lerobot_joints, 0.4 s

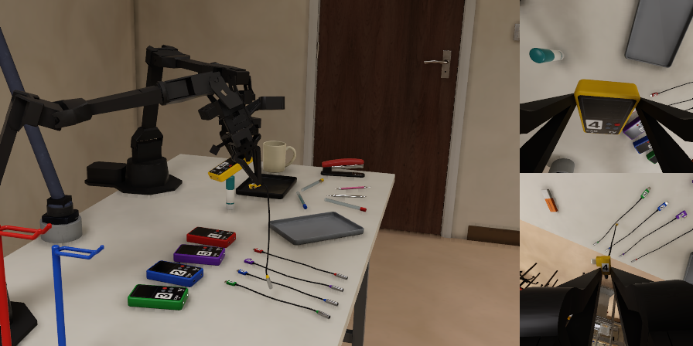R joints 34 21 61 -18 77 14, 535 -225 253, 46 -5 -88, -30 93 -21, 10. L joints 36 13 81 4 81 -100, 413 198 186, 4 -11 -99, 70 -71 11, 65. Camera 744 -1435 611, -16 95 -27, 98 17 2
{"right_j1.pos": 33.8, "right_j2.pos": 20.5, "right_j3.pos": 60.9, "right_j4.pos": -17.7, "right_j5.pos": 77.1, "right_j6.pos": 13.6, "right_grip.pos": 15, "left_j1.pos": 36.0, "left_j2.pos": 13.0, "left_j3.pos": 80.6, "left_j4.pos": 3.7, "left_j5.pos": 80.6, "left_j6.pos": -99.8, "left_grip.pos": 98}

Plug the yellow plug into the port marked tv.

{"right_j1.pos": 35.0, "right_j2.pos": 19.7, "right_j3.pos": 61.4, "right_j4.pos": -17.6, "right_j5.pos": 77.5, "right_j6.pos": 6.9, "right_grip.pos": 0, "left_j1.pos": 38.9, "left_j2.pos": 11.0, "left_j3.pos": 82.7, "left_j4.pos": 0.9, "left_j5.pos": 77.6, "left_j6.pos": -90.8, "left_grip.pos": 89}
